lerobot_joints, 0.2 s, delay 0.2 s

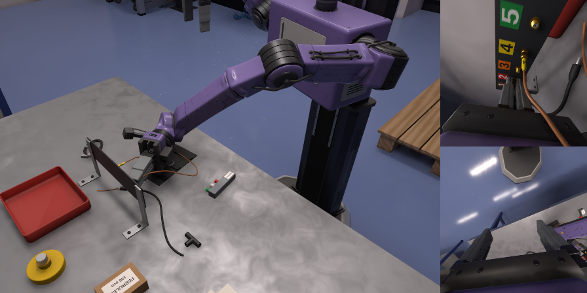R joints 154 42 61 106 97 118 -165, 393 -161 281, 0 0 -100, 0 100 0, 94. L joints 105 -10 28 61 -95 -101 -107, 722 164 78, 72 69 -1, 1 -3 -100, 8. Torso joints 665. Base. Camera 826 744 623, -38 -68 -63, -87 49 -1
{"right_j1.pos": 154.0, "right_j2.pos": 41.6, "right_j3.pos": 60.7, "right_j4.pos": 106.4, "right_j5.pos": 97.5, "right_j6.pos": 118.1, "right_j7.pos": -164.9, "right_grip.pos": 100, "left_j1.pos": 104.8, "left_j2.pos": -10.2, "left_j3.pos": 27.8, "left_j4.pos": 60.7, "left_j5.pos": -94.8, "left_j6.pos": -101.5, "left_j7.pos": -107.2, "left_grip.pos": 8, "t1.pos": 665.1, "forward.pos": 0.0, "left.pos": 0.0, "turn_left.pos": 0.0}

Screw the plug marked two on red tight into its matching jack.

{"right_j1.pos": 154.0, "right_j2.pos": 41.7, "right_j3.pos": 60.7, "right_j4.pos": 106.6, "right_j5.pos": 97.5, "right_j6.pos": 118.1, "right_j7.pos": -164.8, "right_grip.pos": 100, "left_j1.pos": 104.8, "left_j2.pos": -10.4, "left_j3.pos": 27.5, "left_j4.pos": 60.9, "left_j5.pos": -94.7, "left_j6.pos": -102.0, "left_j7.pos": -107.7, "left_grip.pos": 19, "t1.pos": 665.2, "forward.pos": 0.0, "left.pos": 0.0, "turn_left.pos": 0.0}
